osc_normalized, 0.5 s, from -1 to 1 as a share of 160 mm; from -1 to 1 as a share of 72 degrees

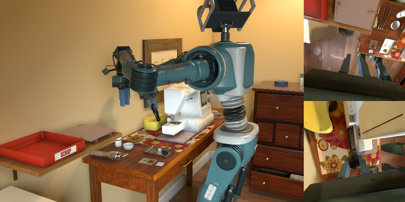R 508 -186 951, -28 -18 -94, -95 -11 30, 25. L 357 329 1098, 0 0 -100, -1 -100 0, 23. Base. Camera -393 1389 1382, 49 -85 -21, -87 -50 -2

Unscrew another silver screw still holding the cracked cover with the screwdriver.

[0.007, 0.005, -0.003, 0.227, 0.141, 0.780, 1.00, 0.000, 0.000, 0.000, 0.000, 0.000, 0.000, 0.58, 0.000, 0.000, 0.000]
